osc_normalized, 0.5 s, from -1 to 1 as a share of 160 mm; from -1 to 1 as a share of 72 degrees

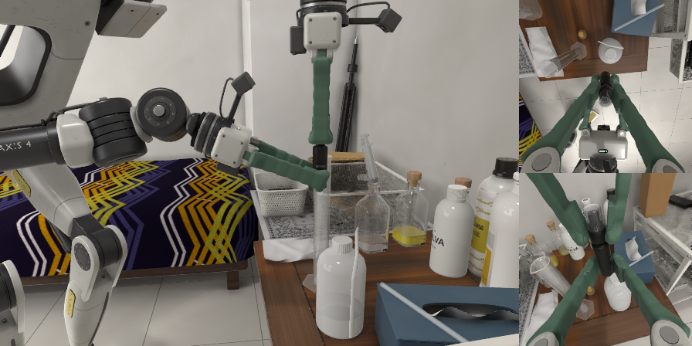R 685 225 259, 73 56 -39, 60 -80 0, 21. L 690 228 326, 0 0 -100, 49 -87 0, 18. Camera 966 -250 412, -62 74 -26, 77 64 -2

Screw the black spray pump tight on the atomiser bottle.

[0.000, 0.000, 0.000, 0.000, 0.000, 0.000, 1.00, 0.001, 0.000, -0.002, 0.004, 0.000, -0.796, 0.83]
